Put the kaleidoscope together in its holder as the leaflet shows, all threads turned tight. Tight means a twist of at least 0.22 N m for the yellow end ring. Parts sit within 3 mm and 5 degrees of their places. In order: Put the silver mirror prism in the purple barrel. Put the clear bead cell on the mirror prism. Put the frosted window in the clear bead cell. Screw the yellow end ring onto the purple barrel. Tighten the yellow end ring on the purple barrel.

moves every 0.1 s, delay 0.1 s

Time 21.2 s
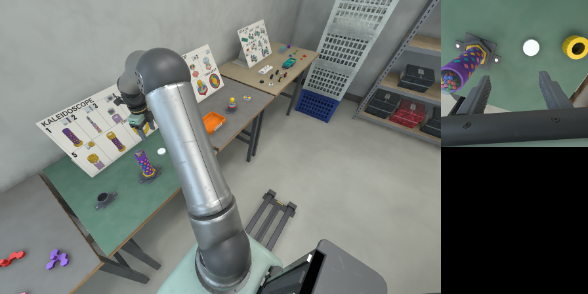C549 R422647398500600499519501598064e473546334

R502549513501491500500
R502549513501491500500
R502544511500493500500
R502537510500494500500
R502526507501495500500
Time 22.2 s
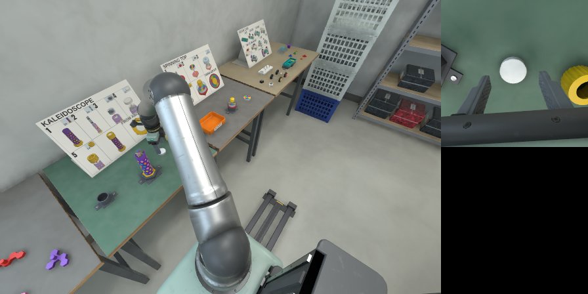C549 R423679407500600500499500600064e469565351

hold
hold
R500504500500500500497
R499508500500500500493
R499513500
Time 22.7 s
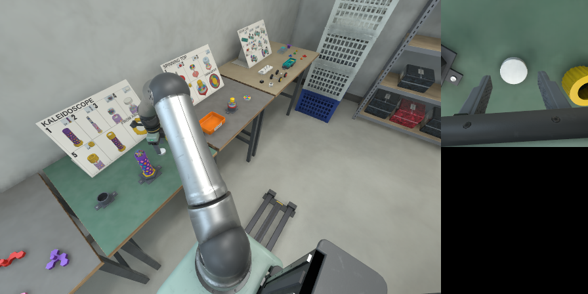C549 R423680406500600500499500600057e469565351

R500516499
R500514499
R500510500
R500505500
R500501500500500500497
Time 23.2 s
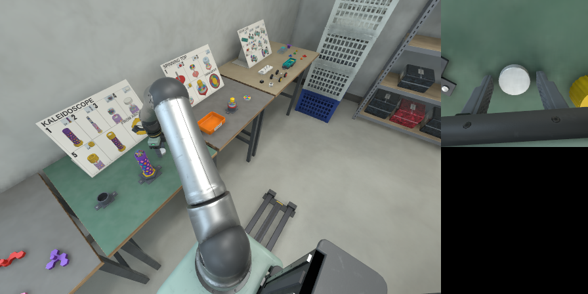C549 R423687406500600500499500600057e467569353

hold
R500500500500500500483
hold
hold
hold
R500494500
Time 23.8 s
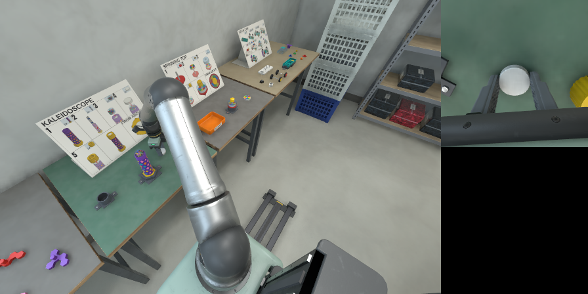C549 R423687406500600500499500600041e467569353

R500486500500498500500
R500475498500495500500
R499465495500491500500
R498456491500487500500e514475487
R498451488500484500500
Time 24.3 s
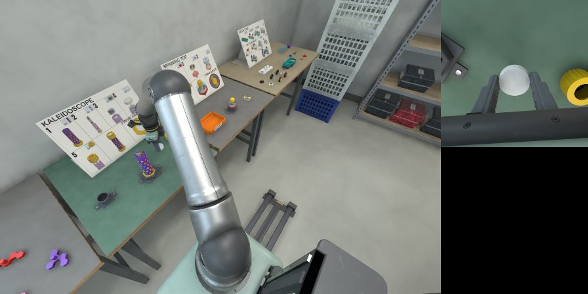C549 R423674405500600500489500599041e470563350

R498449487500483500500
R497450484499482499500
R496453480499480499500
R495458474500478500500
R493470464500479500500
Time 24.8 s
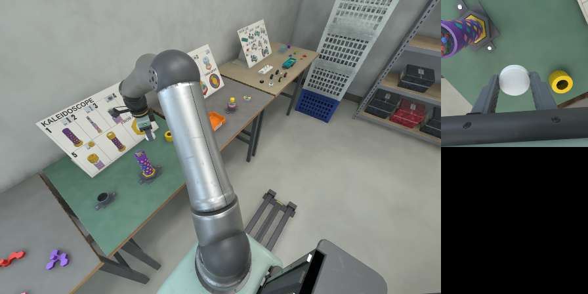C549 R421647395500600500455500589041e477548339

R492483456499482500500
R492494456499485500500
R493501462500487500500
R495506475500491500500
R497508487499495500500
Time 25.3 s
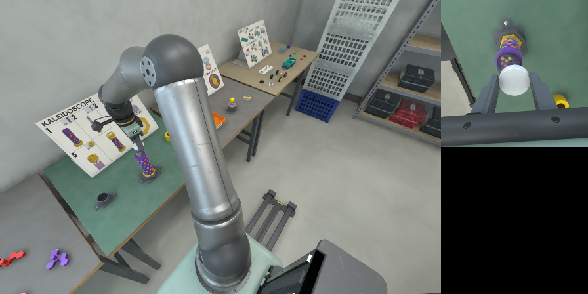C549 R417641374500600500430500571041e480538327

R499505495
hold
R500500500
hold
hold
R500502501
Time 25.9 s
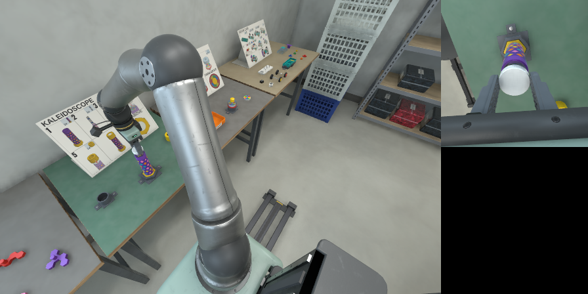C549 R416643372500600500428500569041e480538326

R500504501
R500506501
R500507500
R500507500
R500506500
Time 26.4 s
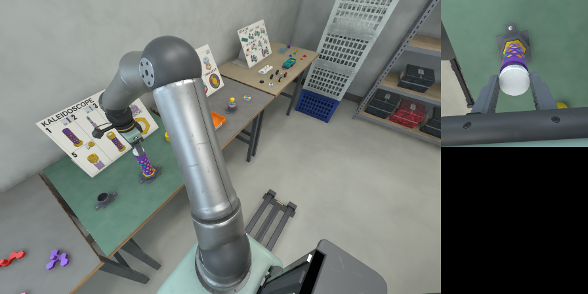C549 R416645372500600500428500569041e479539327

hold
hold
hold
R500501500500500500513
hold
hold
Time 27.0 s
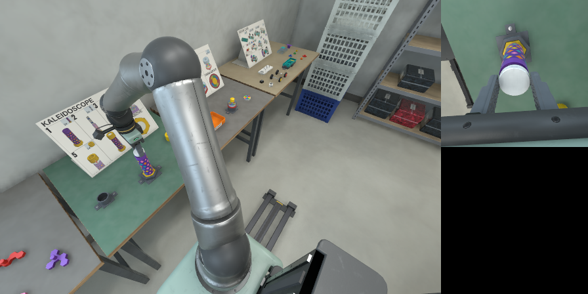C549 R416646372500600500428500569054e479540328

hold
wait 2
R500494500500499500510
R500488502500499500520
R503485512500498500500
R506486525500496500500
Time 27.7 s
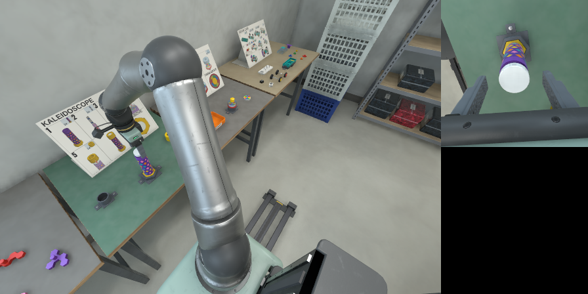C549 R416644372500600500427500569074e480539327

R508494537500494500500
R510505544500493500500
R510516546500493500500
R510523544501492500500
R509528542501491500500
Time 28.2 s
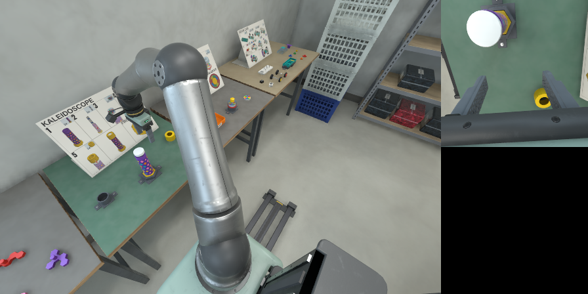C549 R421644392500600499420500560074e481546338

R509531540500492500500
R509533538500492500500
R509533538501492500500
R509533538501493501500
R508533537501493501500
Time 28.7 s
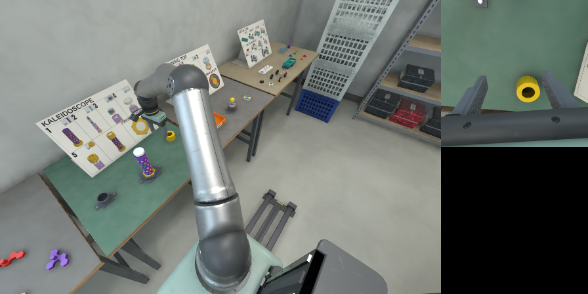C549 R426661414500600499411501547074e480563354

R507530533501494500500
R505525528501494500500
R504518520501496500500
R503511512500498500500
R501505505
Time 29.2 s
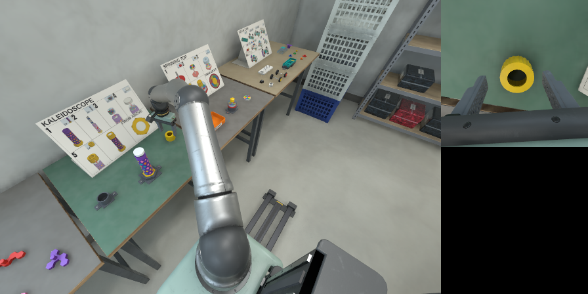C549 R430675431500600500407500537074e479581363

hold
hold
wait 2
R499500500
hold
hold
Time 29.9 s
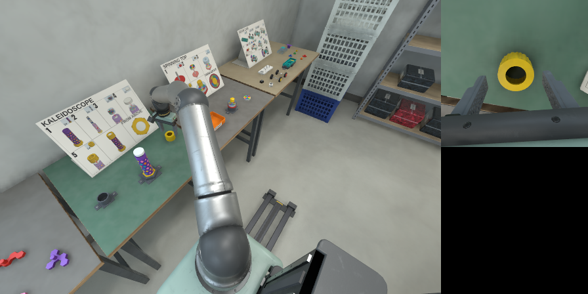C549 R430677432500600500407500536074e479583364

hold
R500503500
R500508500500500500494
R499513500
R499516500
R500514500
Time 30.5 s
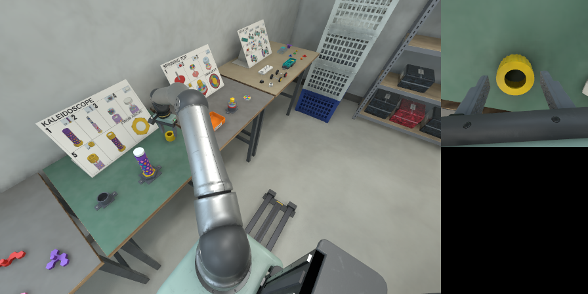C549 R430680432500600500407500536068e478585365

R500510500
R500505500
R500502501501500500497
hold
R500499500500500500479
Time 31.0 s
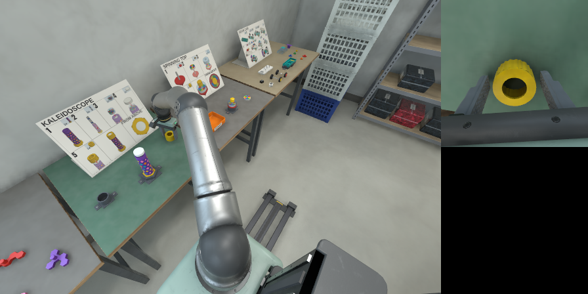C549 R430685432500600500407500536066e478588366

hold
R500500500
hold
R500500500500500500493
R500500500500500500504
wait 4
R500493500500499500500
R499486498500497500500
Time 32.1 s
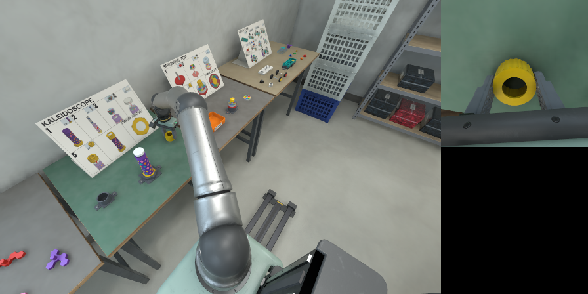C549 R430685432500600500407500536051e478588366

R498477491500492500500
R496470482500486500500e511473491
R494464472500480500500
R493463465499476500500
R491462462499475500500
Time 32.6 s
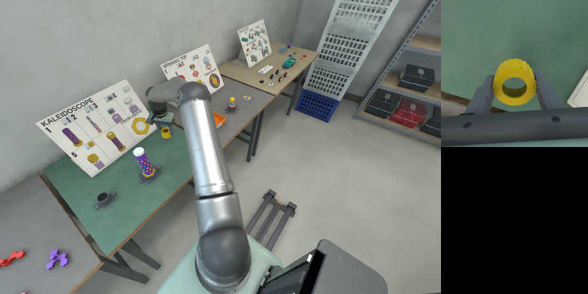C549 R428671425500600501401500515051e482575361

R492463461499474500500
R492463461499474500500
R492463462499474500500
R491463462499474500500
R490465460500474500500
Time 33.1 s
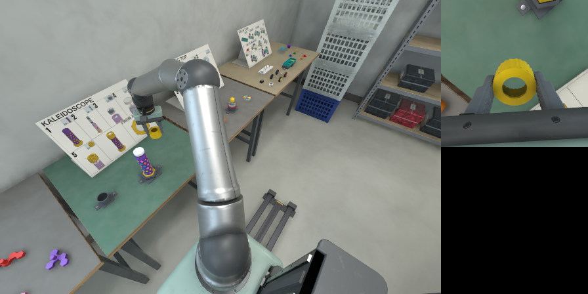C549 R424650404500600500406500467051e488556350

R490473456500474500500
R490482453499473499500
R490492455499476499500
R491500460499480500500
R494505473499486500500
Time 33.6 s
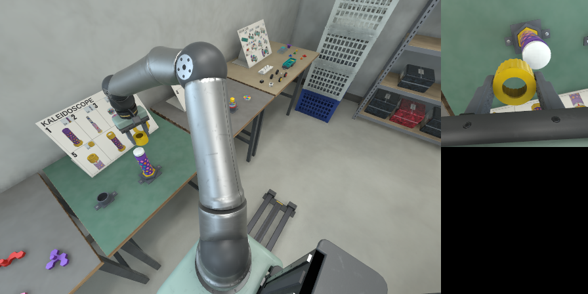C549 R418638380500600501433501426051e491544338

R497506487500493500500
R499505495500497501500
R500502498
hold
hold
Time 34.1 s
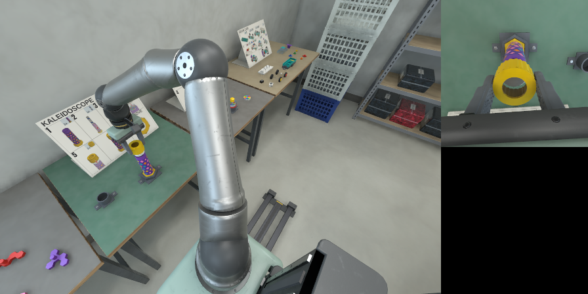C549 R417640372500600500444500417051e491543337

hold
R500502501
R500505501
R500507501
R500509500
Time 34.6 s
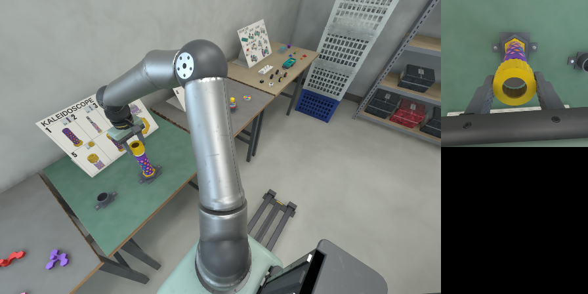C549 R416641372500600500444500417051e491544337

R500510500
R500510500
R500509500
R500507500
R500504500
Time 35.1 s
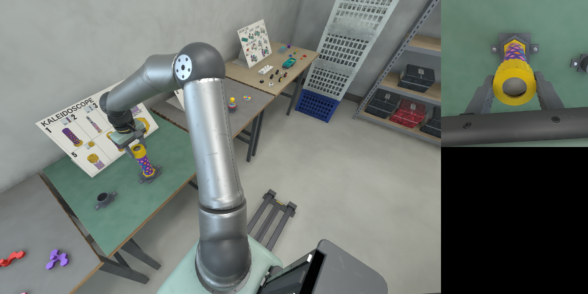C549 R416646372500600500444500417051e490545339

hold
hold
R500501500500515500500
R500501500500530500500
R500501500500541499500
R500501500499549500500
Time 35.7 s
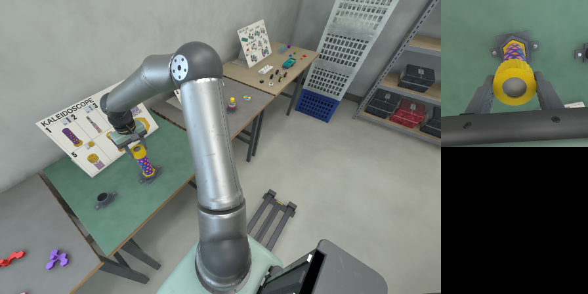C549 R416647372500600500427500432051e488544338

R500501500500552500500
R500501500500553500500
R500501500500553500500
R500501500500552500500
R500501500500552500500
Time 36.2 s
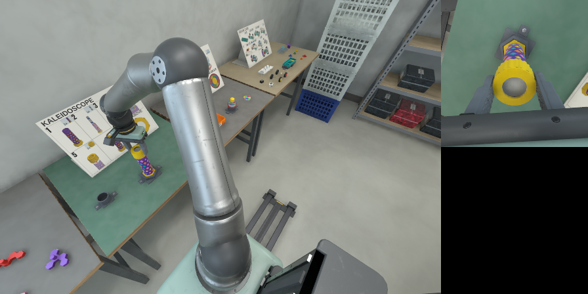C549 R416647372500600500402500522051e482541331

R500501500500552500500
R500501500500552500500
R500501500500552500500
R500501500500552500500
R500501500500552500500
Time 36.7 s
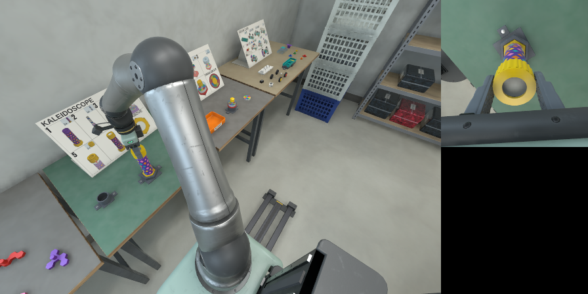C549 R416647372500600500466500594051e476539325

R500501500500553500500
R500501500500553500500
R500501500501552500500e493499494
R500501501501552500500
R500501501500552500500
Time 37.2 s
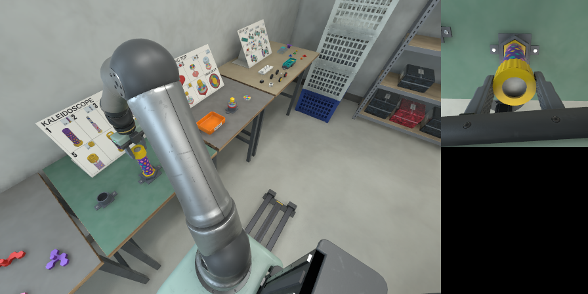C549 R416647372500600500561500579051e471538320

R500501501500552500500
R500501500501552500500
R500501500501552500500
R500501501500552500500
R500501501500552500500
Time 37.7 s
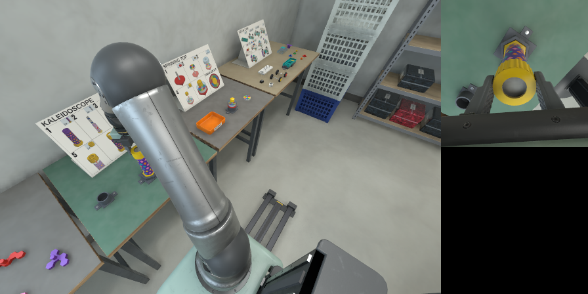C549 R416647372500600500600500491051e466538316

R500501500500552499500
R500502500500553499500
R500502500500553500500
R500502500500552500500
R500502500500552499500
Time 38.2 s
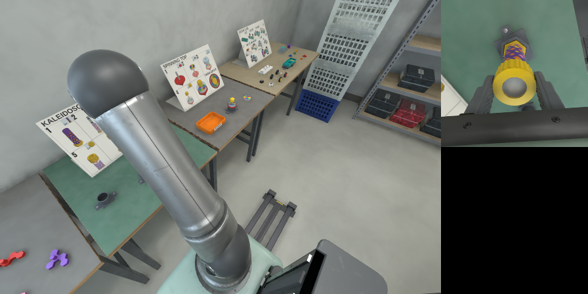C549 R416647372500600500545500411051e460538311

R500502500500552499500
R500502500500552500500
R500502500500551500500
R500501500500544500500
R500501500500535500513
